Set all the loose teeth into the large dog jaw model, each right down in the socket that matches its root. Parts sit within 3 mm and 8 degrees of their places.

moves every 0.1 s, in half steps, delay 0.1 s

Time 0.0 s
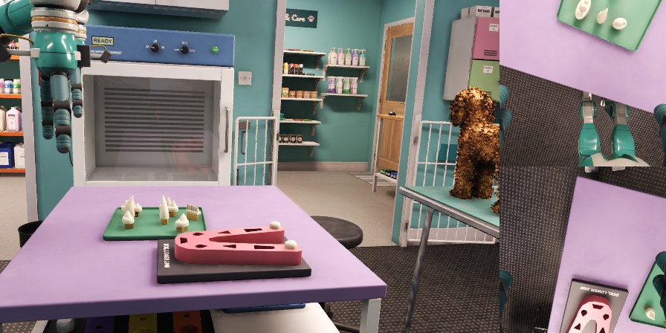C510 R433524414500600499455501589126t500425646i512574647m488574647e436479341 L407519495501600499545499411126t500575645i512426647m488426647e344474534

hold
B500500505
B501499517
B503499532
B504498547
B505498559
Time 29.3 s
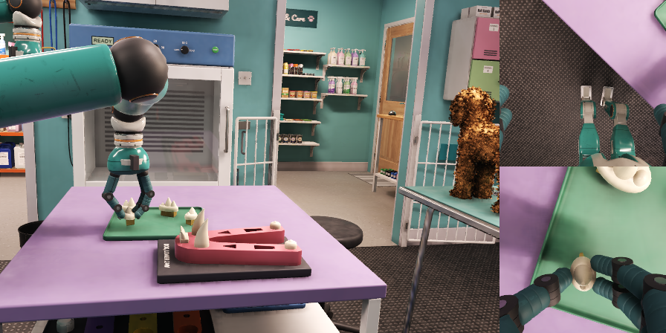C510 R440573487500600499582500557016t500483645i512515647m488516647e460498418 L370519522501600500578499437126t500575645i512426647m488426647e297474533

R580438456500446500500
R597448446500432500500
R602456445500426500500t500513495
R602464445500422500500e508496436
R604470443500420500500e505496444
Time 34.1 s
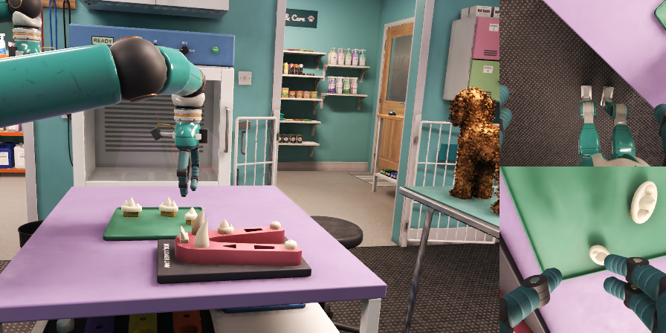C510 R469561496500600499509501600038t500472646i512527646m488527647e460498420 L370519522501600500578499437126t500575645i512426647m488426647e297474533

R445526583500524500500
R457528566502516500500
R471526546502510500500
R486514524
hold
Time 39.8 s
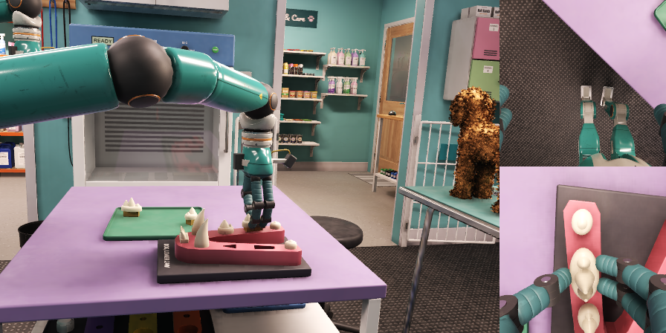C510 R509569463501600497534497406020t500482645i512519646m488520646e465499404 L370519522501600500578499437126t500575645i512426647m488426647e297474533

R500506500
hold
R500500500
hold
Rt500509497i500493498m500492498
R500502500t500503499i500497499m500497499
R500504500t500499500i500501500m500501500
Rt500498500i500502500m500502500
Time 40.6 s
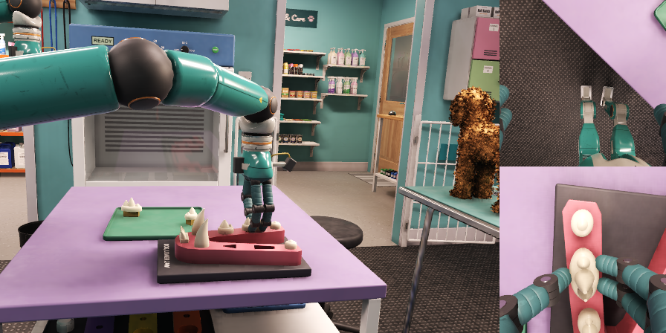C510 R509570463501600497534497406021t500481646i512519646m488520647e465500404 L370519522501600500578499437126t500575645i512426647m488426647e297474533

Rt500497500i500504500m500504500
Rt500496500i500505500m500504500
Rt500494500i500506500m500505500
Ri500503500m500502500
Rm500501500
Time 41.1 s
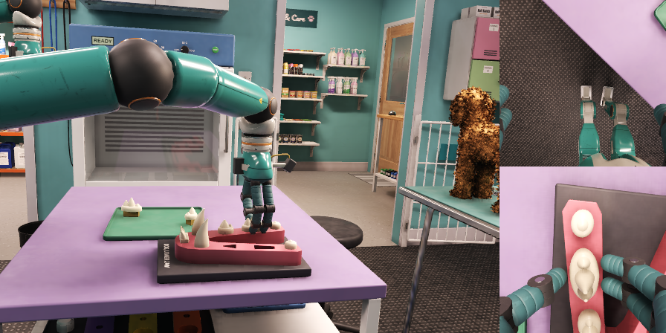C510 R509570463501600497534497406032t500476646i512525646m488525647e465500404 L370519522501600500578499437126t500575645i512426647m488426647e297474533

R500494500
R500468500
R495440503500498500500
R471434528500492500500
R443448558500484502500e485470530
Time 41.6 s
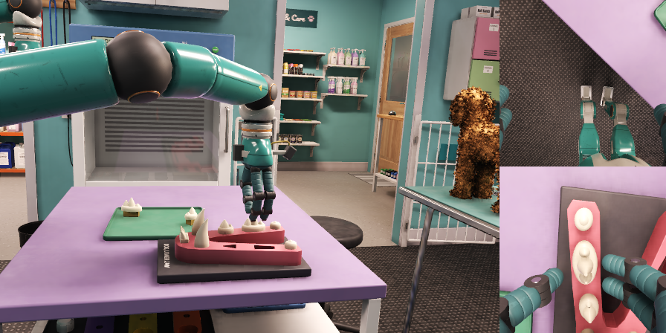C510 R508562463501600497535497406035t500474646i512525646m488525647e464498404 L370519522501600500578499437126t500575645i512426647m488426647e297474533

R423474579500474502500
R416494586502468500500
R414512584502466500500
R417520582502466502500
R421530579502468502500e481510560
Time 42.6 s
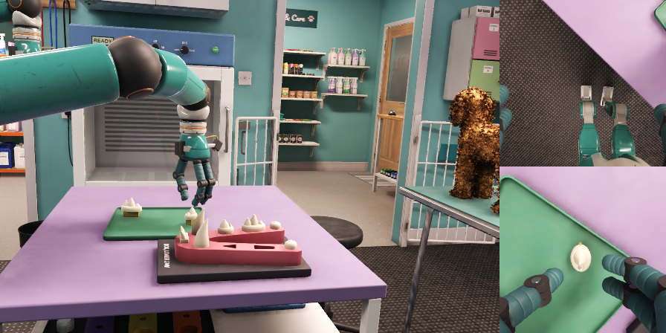C510 R473568498501600500572499431035t500474646i512525646m488525647e457498427 L370519522501600500578499437126t500575645i512426647m488426647e297474533

R500500500
hold
hold
hold
R502518500
R502536500
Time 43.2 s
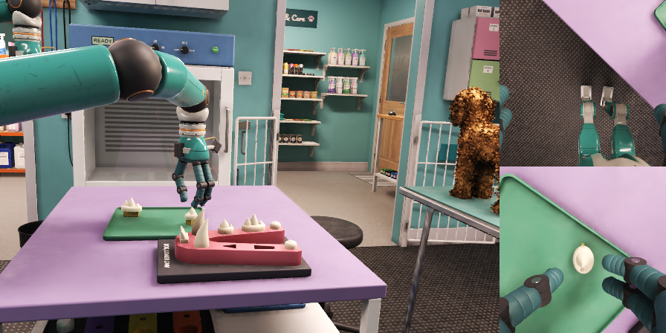C510 R473569499501600500572499431035t500474646i512525646m488525647e456498427 L370519522501600500578499437126t500575645i512426647m488426647e297474533

R500540500
R500530502
R500516500
R500504500
hold
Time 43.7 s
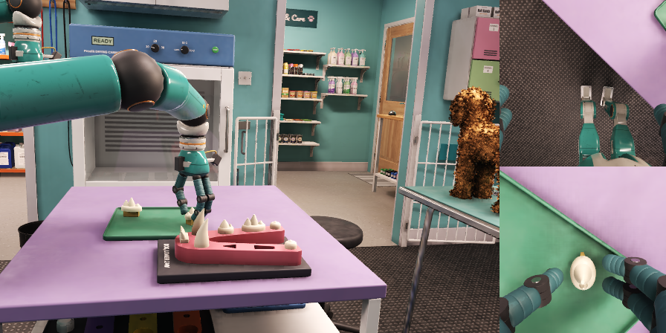C510 R473576499501600499572499431035t500474646i512525646m488525647e457502428 L370519522501600500578499437126t500575645i512426647m488426647e297475533

hold
R500502500t500505500i500496500m500496500
Ri500495500m500495500
R500502500t500505500m500495500
R500502502t500505500i500495500m500495500
Rt500505500i500495500m500495500
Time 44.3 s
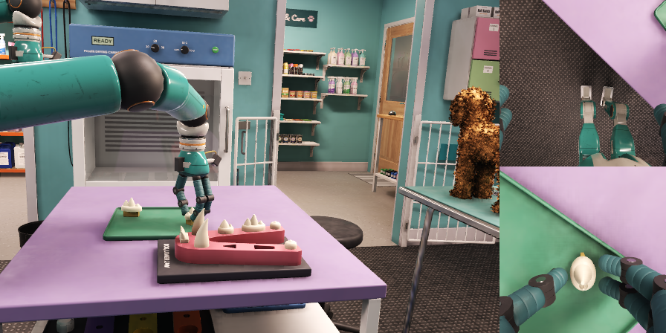C510 R473577499501600500572499431026t500478646i512521646m488521647e457502428 L370519522501600500578499437126t500575645i512426647m488426647e297474533

Rt500505500i500495500m500495500
Rt500505500i500495500m500495500
Rt500500499i500495500m500499500
Rt500504498i500498499m500497499
R500496498500498500500t500509496i500495497m500493497
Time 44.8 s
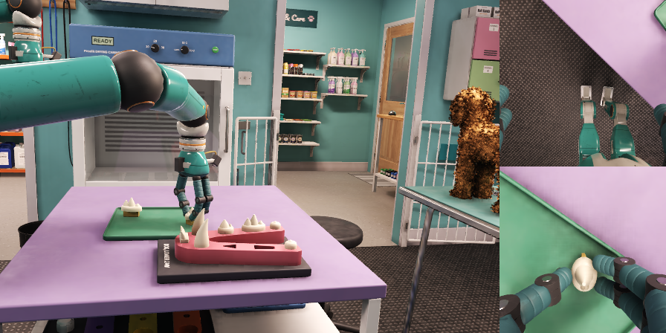C510 R473577499501600500572499431018t500482646i512517647m488518647e457503428 L370519522501600500578499437126t500575645i512426647m488426647e297474533

R504472486500490500500t500514494i500492496m500490496
R510444471500476500500t500514495i500491497m500490496
R525432445500446500500e517464444
R534436422500418500500e522466420
R538444413500406500500e522474410
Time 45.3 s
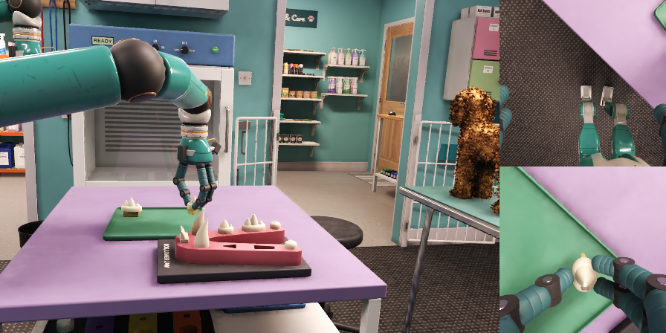C510 R475567493501600500585499448015t500484645i512516646m488517647e459498421 L370519522501600500578499437126t500575645i512426647m488426647e297474533

R536454412500402500500e519486414
R535462414500400500500e514490419
R535466414498402500500e508490422
R536474412498402500500e505494426
R535482414498402500500
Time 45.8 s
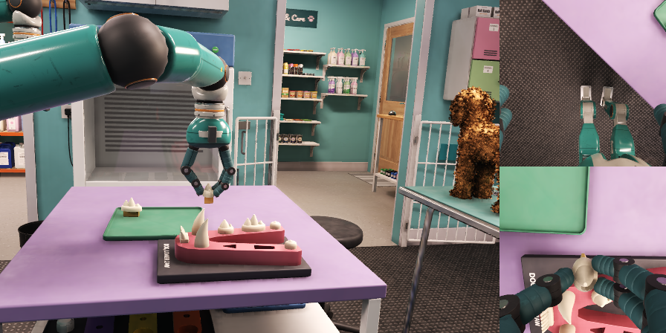C510 R485555469501600500594499534015t500484645i512516646m488517647e464493398 L370519522501600500578499437126t500575645i512426647m488426647e297474533

R540488411500400500500
R538502409500402500500
R538522411500406500500
R532542422498414500500
R522554449498436500500
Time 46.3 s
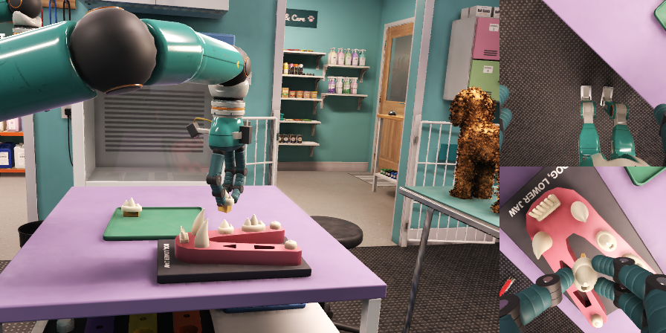C510 R495554445500600500533500595015t500484645i512516646m488517647e464495378 L370519522501600500578499437126t500575645i512426647m488426647e297474533

R510552475500460500500
R503532492500480500500
hold
hold
R500500502
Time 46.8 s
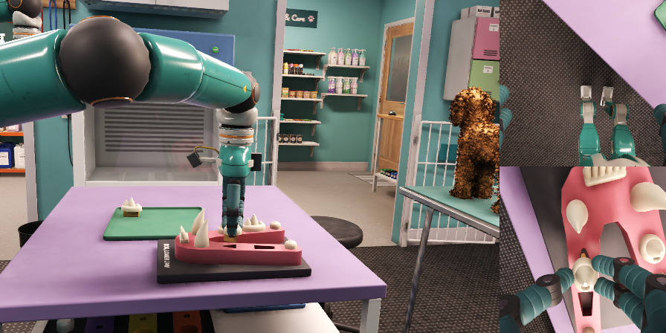C510 R498564438500600499499501600015t500484645i512516646m488517647e464498373 L370519522501600500578499437126t500575645i512426647m488426647e297474533

hold
hold
R500504498502500498500
R498508498506502499500
R498510498
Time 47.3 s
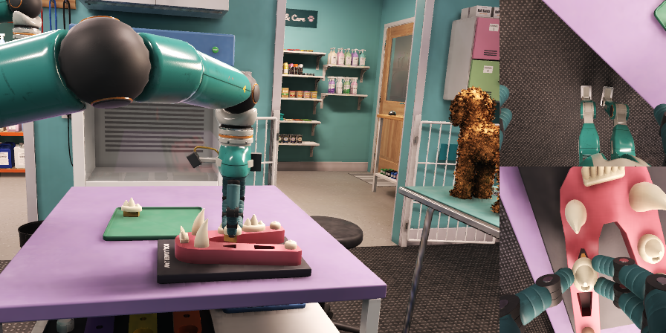C510 R498564438500600500499500600015t500484645i512516646m488517647e464498372 L370519522501600500578499437126t500575645i512426647m488426647e297474533

R498510500
R500516500e500498502
R500518500e500498502
R500516502e501500504
R500514500
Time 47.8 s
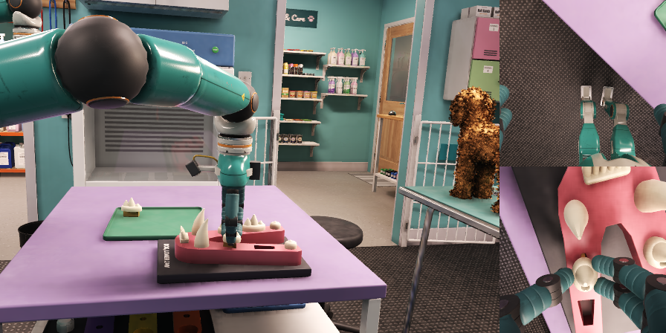C510 R498568438500600502500498600015t500484645i512516646m488517647e463498372 L370519522501600500578499437126t500575645i512426647m488426647e297474533

hold
R500502500
hold
hold
R500500500t500509497i500493497m500492497
R500502500t500503499i500497499m500497499
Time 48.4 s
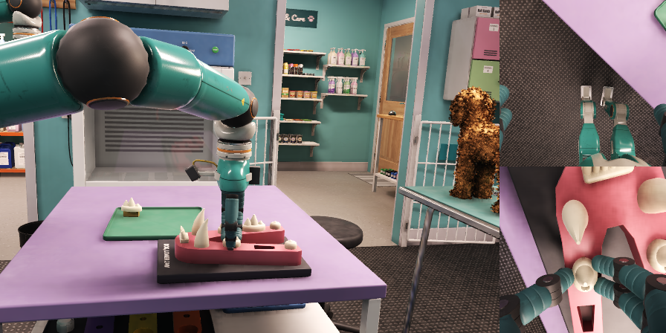C510 R498570438500600502500498600015t500484645i512516646m488517647e464498372 L370519522501600500578499437126t500575645i512426647m488426647e297474533

Rt500499500i500501500m500501500
Rt500498500i500502500m500502500
Rt500497500i500504500m500503500
Rt500496500i500504500m500504500
Rt500494500i500506500m500506500
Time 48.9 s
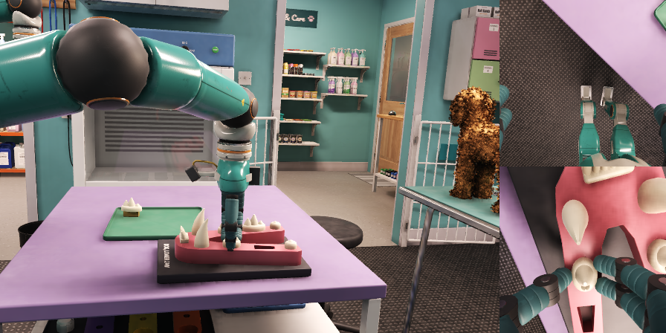C510 R498570438500600502500498600020t500481645i512518646m488519647e464498372 L370519522501600500578499437126t500575645i512426647m488426647e297474533

Rt500495500m500504500
hold
R500494500t500496500i500503500m500503500
R500466500t500496500i500503500m500503500
R495436505i500503500m500503500
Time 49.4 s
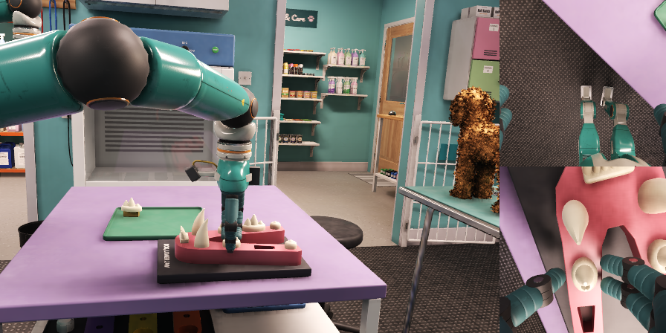C510 R498570438500600502500498600032t500475646i512524646m488524647e464498372 L370519522501600500578499437126t500575645i512426647m488426647e297474533

R473428530
R448438559
R429462582498500500500
R419484593e506484568
R416500596498500502500
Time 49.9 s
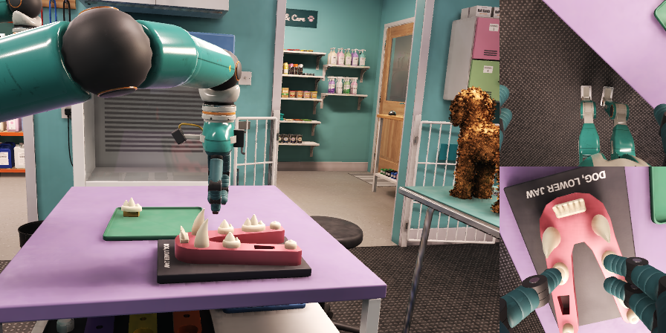C510 R488555449501600502500498600038t500472646i512527646m488527647e464495377 L370519522501600500578499437126t500575645i512426647m488426647e297474533

R417506594498502502500
R417512593
R417516594e492496592
R419518595500502500500
R416520596
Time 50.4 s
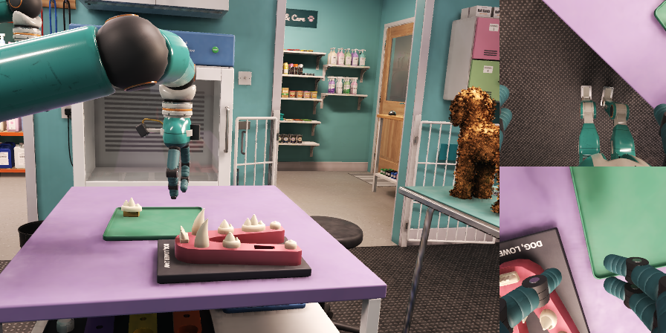C510 R466556474500600500501500600038t500472646i512527646m488527647e464493400 L370519522501600500578499437126t500575645i512426647m488426647e297474533

R419522593500502502500
R419526593e466510600
R424528587500500500500e461512595
R429526580500500500500e458514587
R444526562
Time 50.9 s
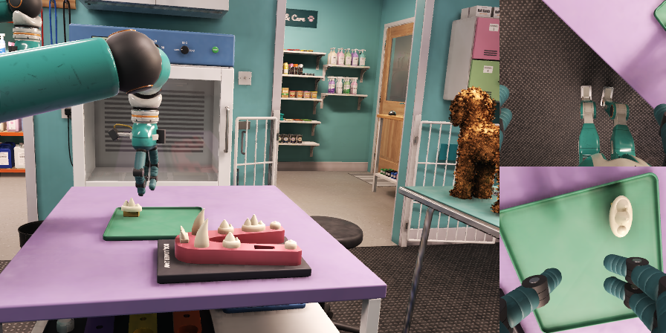C510 R444563500500600499502501600038t500472646i512527646m488527647e456496427 L370518522501600500578499437126t500575645i512426647m488426647e297474533

R463522543
R483514522
R495504507
R500500500500500500500
R500500500
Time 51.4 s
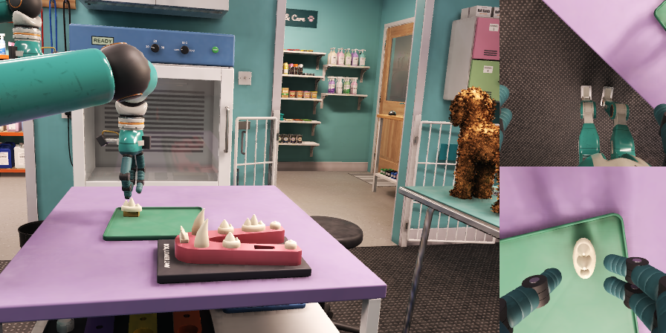C510 R435567510500600499502501600038t500472646i512527646m488527647e450499438 L370519522501600500578499437126t500575645i512426647m488426647e297474533

hold
R500504500
R500522500
R500540500
R500544500
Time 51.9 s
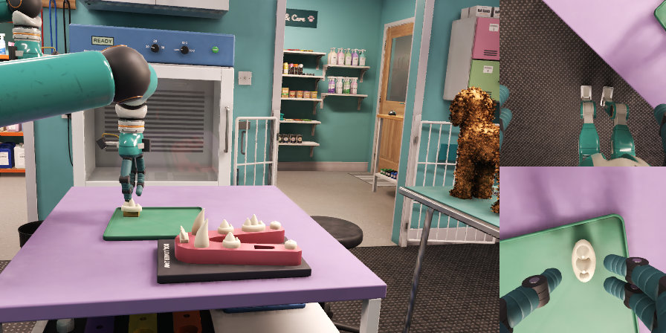C510 R435570510500600499502501600038t500472646i512527646m488527647e450500438 L370519522501600500578499437126t500575645i512426647m488426647e297474533

R500534500
R500518500
R500506500
hold
hold
R500502500t500505500i500495500m500495500
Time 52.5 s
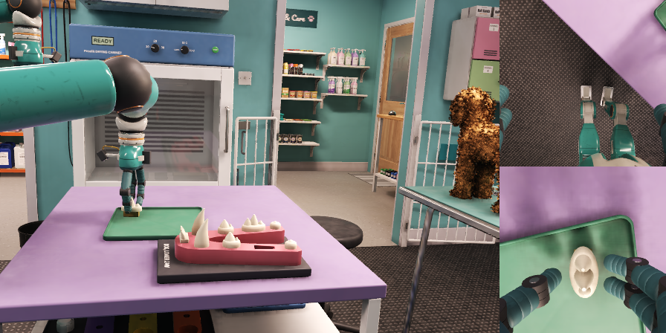C510 R435576510500600499502501600038t500472646i512527646m488527647e450504439 L370519522501600500578499437126t500575645i512426647m488426647e297474533

hold
R500502500t500505500m500495500
R500502502t500505500i500495500m500495500
Rt500505500i500495500m500495500
Rt500505500i500495500m500495500
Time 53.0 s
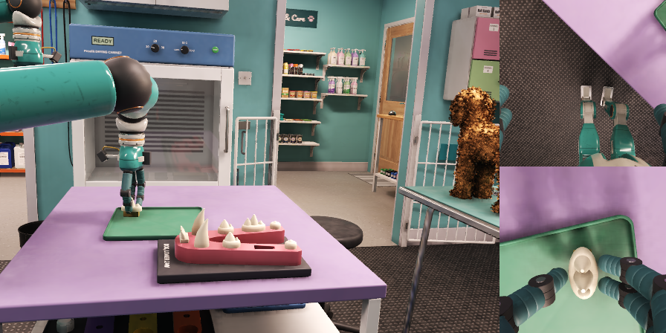C510 R435577510500600499502501600026t500478646i512521646m488521647e450504439 L370519522501600500578499437126t500575645i512426647m488426647e297474533

Rt500502500i500495500m500494500
Rt500503499i500499499m500497499
Rt500508497i500495498m500494498
R500494498t500513495i500492497m500491496
R503470494t500514495i500491497m500490496e501480494
R512444490i500490497m500489496e502462484
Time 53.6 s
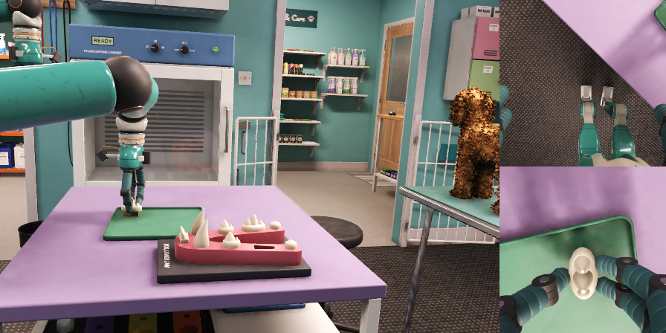C510 R435576510500600499502501600020t500481645i512518646m488518647e450504439 L370519522501600500578499437126t500575645i512426647m488426647e297474533

R540438466
R568448440
R583464422500498500500i500491497
R587468418
R587476418e531486418
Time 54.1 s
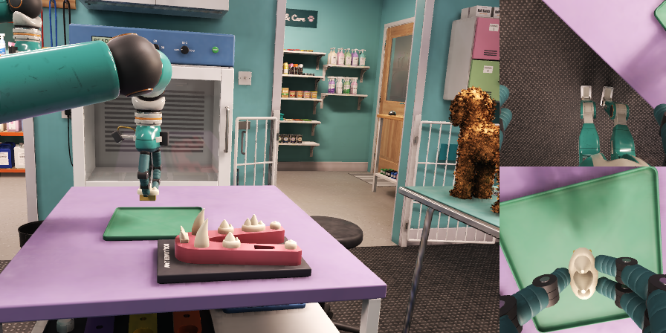C510 R450563496500600499502501600020t500481645i512518646m488518647e457496426 L370519522501600500578499437126t500575645i512426647m488426647e297474533

R587478420498498500500
R589482419
R589486419500498500500
R591490419500498500500
R589492419e506500432
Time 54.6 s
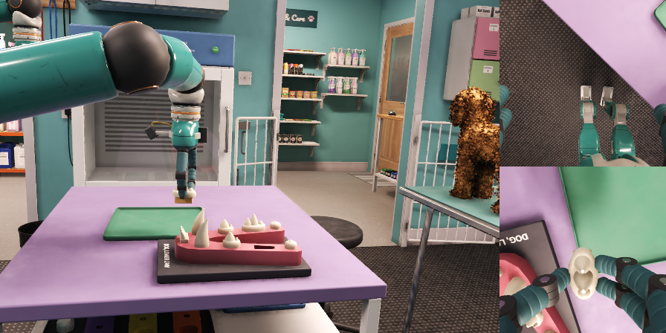C510 R471558476500600499500501600020t500481645i512518646m488518647e464495403 L370519522501600500578499437126t500575645i512426647m488426647e297474533

R590494417500498498500e503498438
R589496419500498498500e501498443
R589500419
R589508419498498500500
R584516424
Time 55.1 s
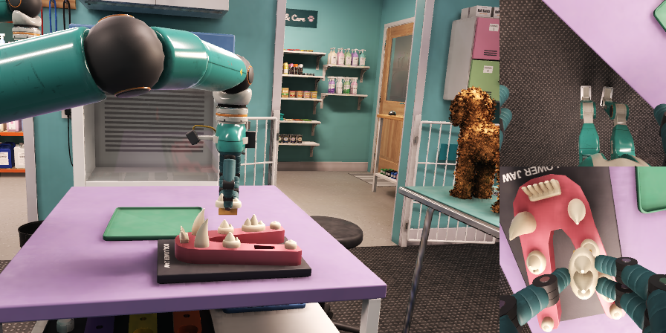C510 R498557452500600499499501600020t500481645i512518646m488518647e465495387 L370518522501600500578499437126t500575645i512426647m488426647e297474533

R575522431
R554532450
R531534470500498498500
R514522488
hold
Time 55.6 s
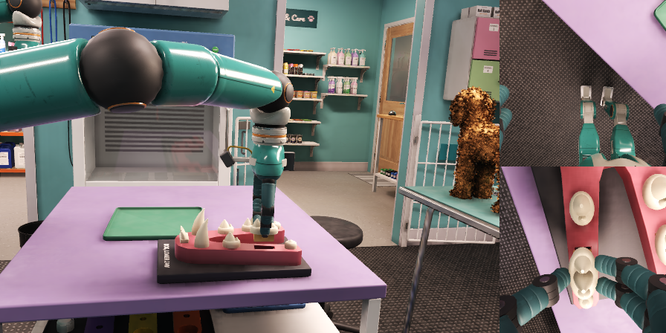C510 R513564438500600499497501600020t500481645i512518646m488518647e466500382 L370519522501600500578499437126t500575645i512426647m488426647e297474533

hold
hold
hold
R500506502
R500510502502500502500
R500510502
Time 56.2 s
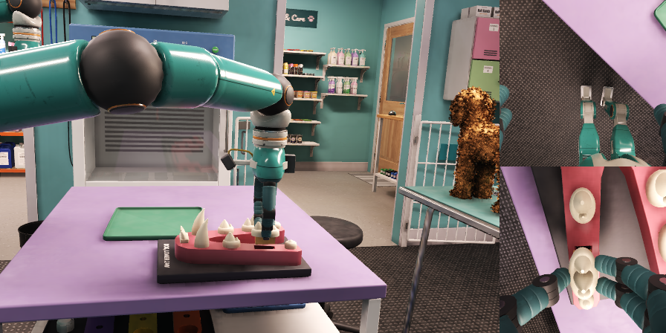C510 R513565438500600499497501600020t500481645i512518646m488518647e466500381 L370519522501600500578499437126t500575645i512426647m488426647e297474533

R500510502
R500514500
R500518500
R500518500
R500514500
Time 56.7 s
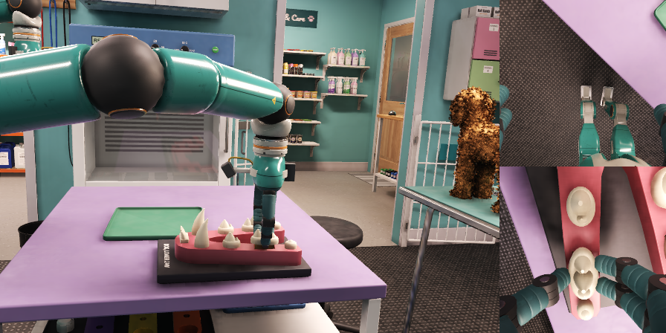C510 R513569438499600499497501600020t500481645i512518646m488518647e466501382 L370519522501600500578499437126t500575645i512426647m488426647e297474533

hold
R500502500
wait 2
Rt500507498i500495499m500495499
R500504500t500499500i500499500m500499500
Rt500498500i500502500m500502500
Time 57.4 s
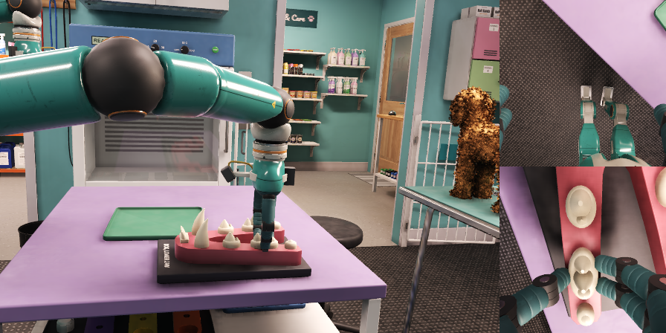C510 R513570438499600499497501600020t500481645i512518646m488518647e466502382 L370519522501600500578499437126t500575645i512426647m488426647e297474533

Rt500498500i500503500m500503500
Rt500497500i500504500m500505500
Rt500495499i500507500m500507500
Ri500505500m500506500
Rt500497500
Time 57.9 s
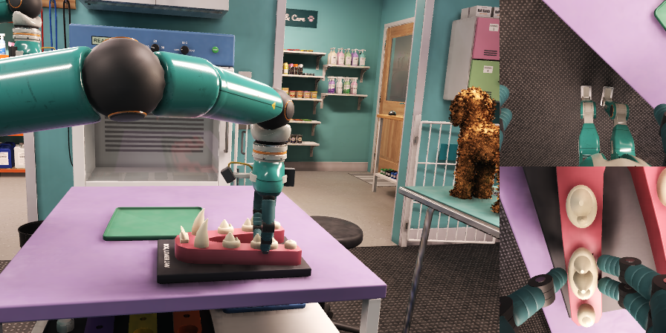C510 R513570438499600499497501600029t500476646i512522646m488522646e466502382 L370519522501600500578499437126t500575645i512426647m488426647e297474533

R500494500m500501500
R496470499e496484497
R486444498e492474487
R457430493e489470468
R429426491
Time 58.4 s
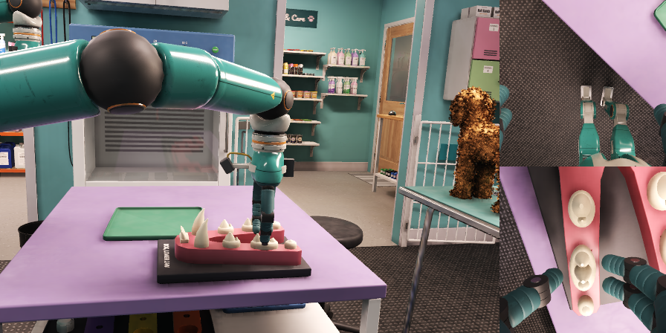C510 R512564438500600500497500600035t500473646i512525646m488526646e465499381 L370519522501600500578499437126t500575645i512426647m488426647e297474533

R413424489
R410430490
R412434491
R421438490
R441448491
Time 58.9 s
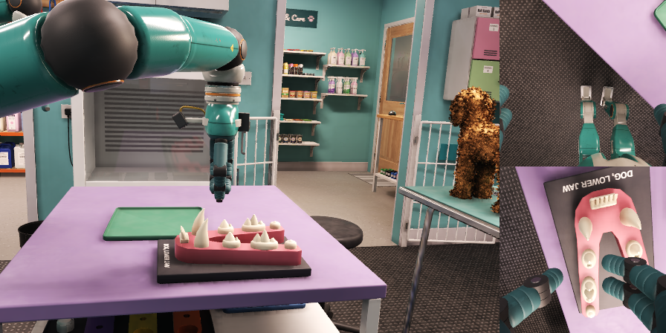C510 R490545436500600500497500600035t500473646i512525646m488526646e461493368 L370519522501600500578499437126t500575645i512426647m488426647e297474533

R462462496
R480478499
R494494499498500502500
R500500500
hold
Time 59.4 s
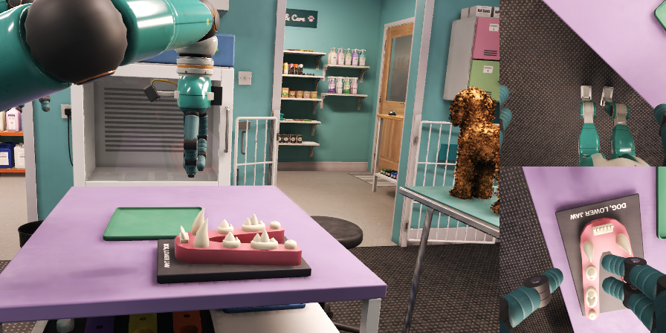C510 R480536434500600499497501600035t500473646i512525646m488526646e460492365 L370519522501600500578499437126t500575645i512426647m488426647e297474533

hold
hold
hold
hold
hold
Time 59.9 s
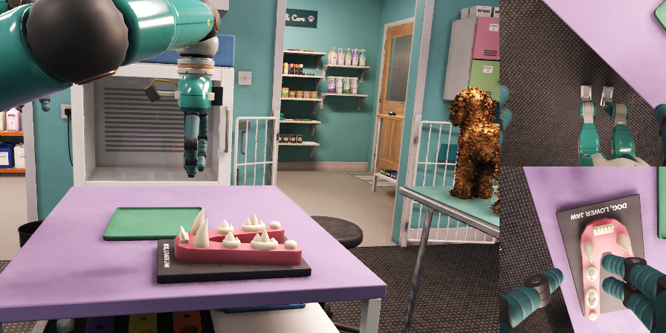C510 R481537435500600499497501600035t500473646i512525646m488526646e460492365 L370519522501600500578499437126t500575645i512426647m488426647e297474533

hold
hold
hold
hold
hold
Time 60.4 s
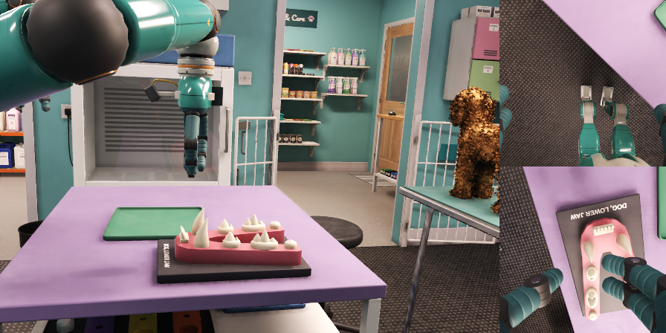C510 R481537435500600499497501600035t500473646i512525646m488526646e460492365 L370519522501600500578499437126t500575645i512426647m488426647e297474533

done
